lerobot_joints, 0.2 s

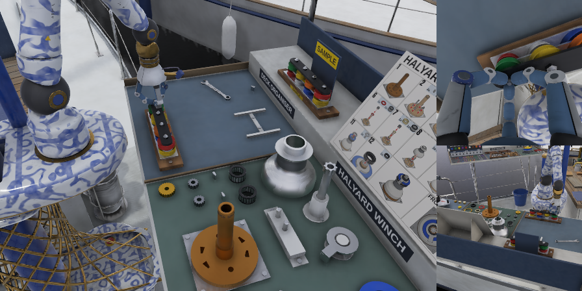R joints -31 12 -10 135 4 33 162, 351 113 931, 0 0 -100, -82 -58 0, 7, tips 0 -11 132, 10 6 132, -10 6 132. Torso joints 551. Base. Camera 178 -838 1577, 29 69 -66, 92 -38 1
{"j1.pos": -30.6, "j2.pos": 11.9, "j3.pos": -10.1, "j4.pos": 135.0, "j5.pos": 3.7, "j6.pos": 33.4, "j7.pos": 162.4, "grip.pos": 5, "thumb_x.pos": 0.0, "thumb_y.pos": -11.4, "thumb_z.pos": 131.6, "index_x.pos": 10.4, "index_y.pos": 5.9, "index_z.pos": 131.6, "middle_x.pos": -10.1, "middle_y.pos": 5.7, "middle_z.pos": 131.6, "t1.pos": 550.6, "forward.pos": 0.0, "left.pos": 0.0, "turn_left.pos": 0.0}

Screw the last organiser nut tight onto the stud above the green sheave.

{"j1.pos": -30.4, "j2.pos": 11.6, "j3.pos": -9.9, "j4.pos": 134.9, "j5.pos": 3.5, "j6.pos": 33.7, "j7.pos": 161.2, "grip.pos": 0, "thumb_x.pos": 0.0, "thumb_y.pos": -7.4, "thumb_z.pos": 128.5, "index_x.pos": 3.4, "index_y.pos": 2.9, "index_z.pos": 126.6, "middle_x.pos": -4.1, "middle_y.pos": 1.7, "middle_z.pos": 126.6, "t1.pos": 550.7, "forward.pos": 0.1, "left.pos": 0.0, "turn_left.pos": 0.0}
